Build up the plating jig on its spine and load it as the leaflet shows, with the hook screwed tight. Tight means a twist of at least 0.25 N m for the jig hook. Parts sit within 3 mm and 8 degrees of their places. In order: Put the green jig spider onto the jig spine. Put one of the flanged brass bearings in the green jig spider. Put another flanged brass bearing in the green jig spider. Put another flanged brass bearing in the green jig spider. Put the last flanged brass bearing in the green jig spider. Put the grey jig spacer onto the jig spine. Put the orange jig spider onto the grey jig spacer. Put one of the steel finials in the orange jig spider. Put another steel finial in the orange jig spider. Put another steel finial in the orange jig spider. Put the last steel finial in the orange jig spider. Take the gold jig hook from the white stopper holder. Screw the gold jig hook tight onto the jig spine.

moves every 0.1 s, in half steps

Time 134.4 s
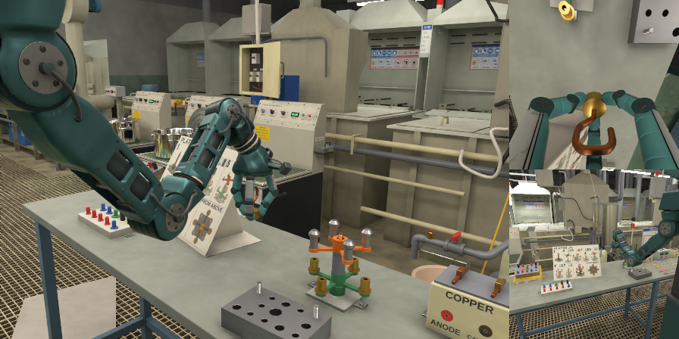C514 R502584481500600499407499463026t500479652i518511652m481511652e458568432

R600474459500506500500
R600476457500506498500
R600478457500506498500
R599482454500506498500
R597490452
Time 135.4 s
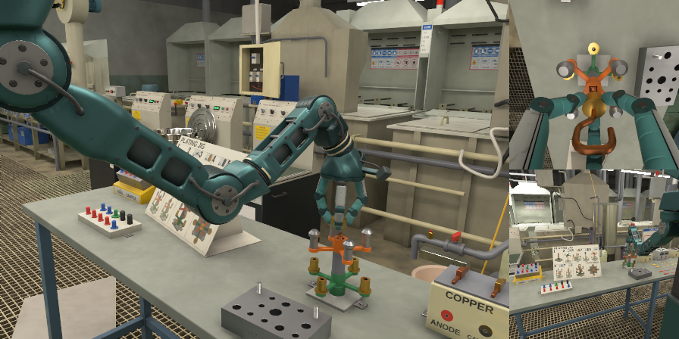C514 R547581460499600500405499469026t500479652i518511652m481511652e483555423

Ri474484484
Ri474484484
Ri475484484
Ri475484484
R500504500i475484484
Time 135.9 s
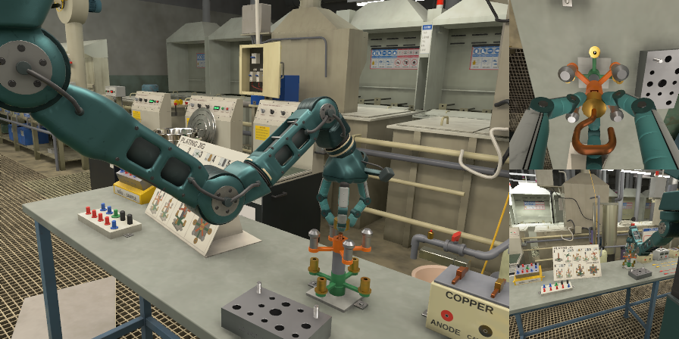C514 R548581459500600500405500469026t500479652i518511652m481511652e483555423

R498508500i475484484
R498510500i475484484
R498510500i475484484
R498510500i475484484
R498510500i475484484
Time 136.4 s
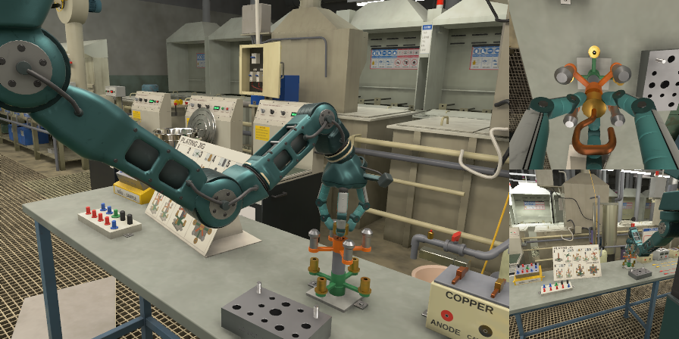C514 R548584459500600500405500469026t500479652i518511652m481511652e482557422

R500510500i475484484
R500512500i475483484
R500510500i475483484
Ri475483484
R498498500i475483484
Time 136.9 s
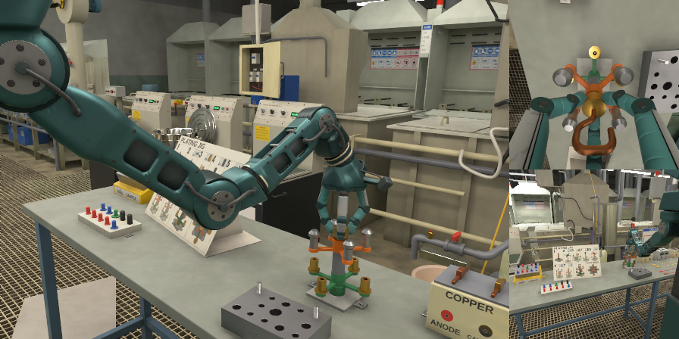C514 R548586459500600500405500469026t500479652i518511652m481511652e482557422

Ri475483484
Ri475483484
Ri475483484
Ri475483484
Ri475483484
R498498500500512500500i475483484m524485485
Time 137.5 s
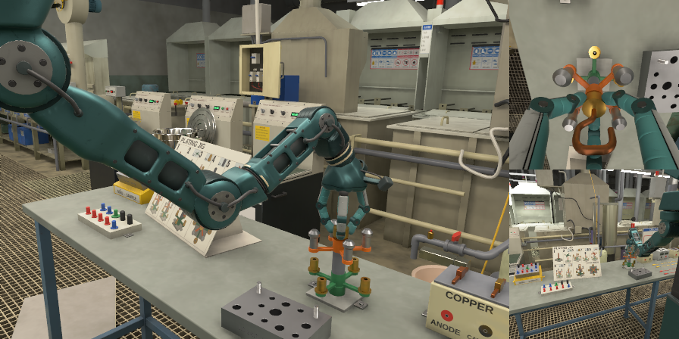C514 R548586459500600500405500469026t500479652i518511652m481511652e482558422

R498500500500544500500i475483484
R498500500500572500500i475483484
R498500500500584500500i476483484
R498498500500586500500i476483484
R498498500500586500500i476483484
